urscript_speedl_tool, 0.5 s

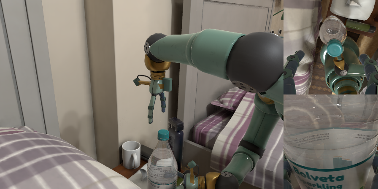R 64 448 533, -97 9 21, 21 -1 98, 78, tips 0 -45 97, 0 44 97. L 40 235 535, 0 100 0, 49 0 87, 67, tips 0 41 99, 0 -37 100. Camera 605, 0 32 95, 100 0 0

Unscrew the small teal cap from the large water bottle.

speedl(in_tool([0.000, 0.000, 0.000, 0.00, 0.00, 0.00]), a=5) # right
rq_move(61) # right
set_thumb([0.000, 0.000, 0.000]) # right
set_index([0.000, 0.000, 0.000]) # right
speedl(in_tool([-0.017, 0.011, 0.032, -0.01, 0.00, 1.67]), a=5) # left
rq_move(73) # left
set_thumb([0.000, 0.014, -0.004]) # left
set_index([0.000, -0.033, -0.004]) # left
